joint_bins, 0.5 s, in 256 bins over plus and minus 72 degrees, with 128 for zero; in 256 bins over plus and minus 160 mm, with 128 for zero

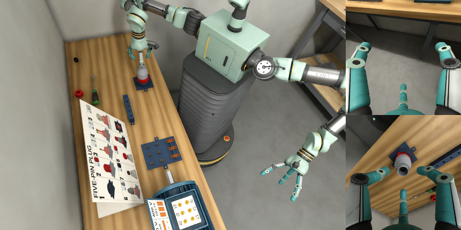R joints 104 70 -86 134 149 -123 113, 328 -312 185, 0 0 -100, 100 -8 0, 68, tips 0 -42 147, 36 20 147, -36 21 146. L joints 43 119 -94 122 -65 -13 -90, 296 575 68, 76 3 -65, 24 -94 24, 142, tips 0 82 147, 71 -41 147, -71 -41 147. Torso joints 303. Base. Camera 849 401 992, -42 -36 -84, -72 70 6

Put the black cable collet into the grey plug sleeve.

127 130 129 128 128 128 126 122 128 128 128 128 128 128 128 128 128 125 129 129 130 131 126 126 255 128 128 128 128 128 128 128 128 128 128 123 112 130
